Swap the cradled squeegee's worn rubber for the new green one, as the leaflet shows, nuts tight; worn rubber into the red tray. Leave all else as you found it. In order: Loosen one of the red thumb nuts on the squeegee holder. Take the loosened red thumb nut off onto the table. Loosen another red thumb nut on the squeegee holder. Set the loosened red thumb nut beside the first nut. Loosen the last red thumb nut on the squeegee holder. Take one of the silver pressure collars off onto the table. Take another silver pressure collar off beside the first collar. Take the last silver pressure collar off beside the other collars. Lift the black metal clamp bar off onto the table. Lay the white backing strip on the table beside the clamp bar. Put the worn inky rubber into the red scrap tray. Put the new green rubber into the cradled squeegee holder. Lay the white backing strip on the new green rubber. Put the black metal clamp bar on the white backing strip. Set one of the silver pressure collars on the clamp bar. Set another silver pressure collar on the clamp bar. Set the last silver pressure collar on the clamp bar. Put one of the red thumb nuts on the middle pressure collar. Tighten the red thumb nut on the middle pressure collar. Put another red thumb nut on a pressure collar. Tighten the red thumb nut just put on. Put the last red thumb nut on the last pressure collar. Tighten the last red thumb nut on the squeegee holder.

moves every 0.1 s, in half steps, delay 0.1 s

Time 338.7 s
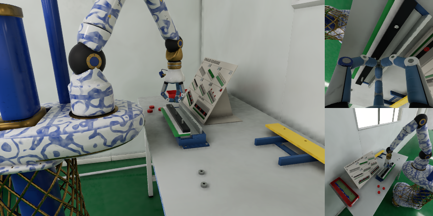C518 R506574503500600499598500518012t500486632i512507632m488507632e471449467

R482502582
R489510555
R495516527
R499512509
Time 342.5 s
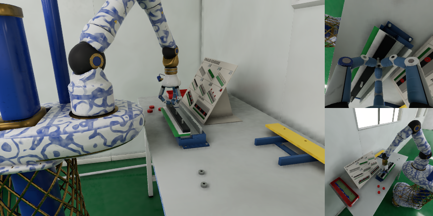C518 R504583518500600500598500518012t500486631i512507631m487506632e474456477

R496500501
R497500497
R499500496
R501500497
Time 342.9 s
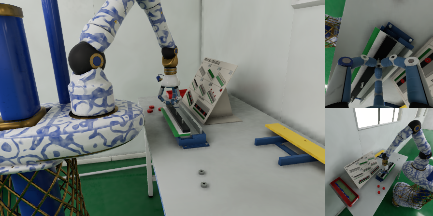C518 R503583518500600500598500519012t500486631i512507631m487506632e474456477

R502500499
R502502499
R502504499
R502506499
R500508500
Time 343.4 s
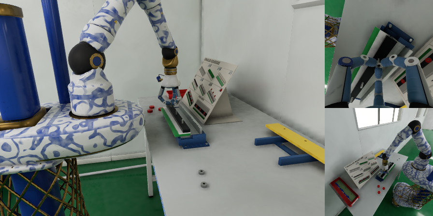C518 R503583518500600500598500519012t500486631i512507631m487506632e474457478

R500510500
R499510498
R501508497
R502508499
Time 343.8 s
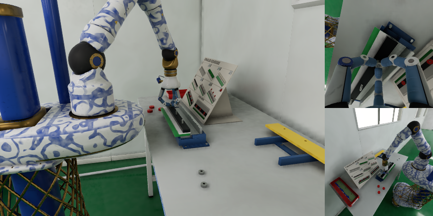C518 R503585518500600500598500518012t500486631i512507631m487506632e475458479

R502508499
R502506499i492497496m509497495
R501504497
hold
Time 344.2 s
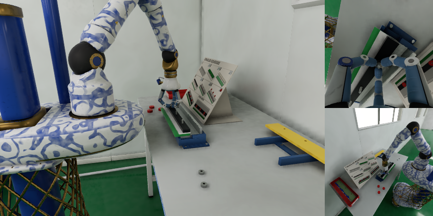C518 R503587518500600500598500519012t500486631i512507632m488507631e475459479

R502502499
hold
R503502501
R501502502
